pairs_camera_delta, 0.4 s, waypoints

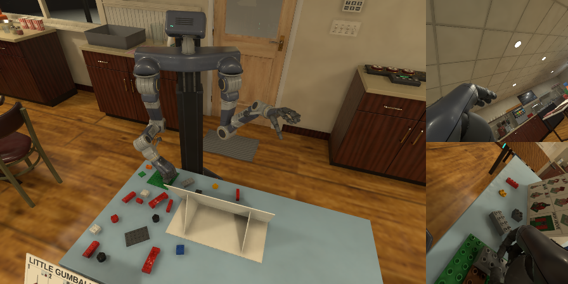R -238 188 1268, -4 79 61, 93 25 -26, 8, tips 17 31 106, 18 63 107, 7 45 63, -10 43 56, -22 41 51. L 304 -51 992, 32 83 -45, -15 51 84, 96, tips 15 12 123, 21 -106 124, 4 -106 125, -13 -107 122, -28 -104 102. Base. Camera 955, 3 -79 -61

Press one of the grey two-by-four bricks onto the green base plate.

R: position x=-1 y=+13 z=+11 rotation rx=+0.5 ry=+0.0 rz=+0.0 grip=-8 thumb thumb_x=+1 thumb_y=+9 thumb_z=-3 index index_x=+1 index_y=-9 index_z=-3 middle middle_x=+0 middle_y=+0 middle_z=+0 ring ring_x=+0 ring_y=+0 ring_z=+0 little little_x=+1 little_y=+0 little_z=+0 | L: position x=+0 y=+0 z=+0 rotation rx=+0.1 ry=+0.0 rz=+0.0 | base forward=+0 left=+0 turn_left=+0.0
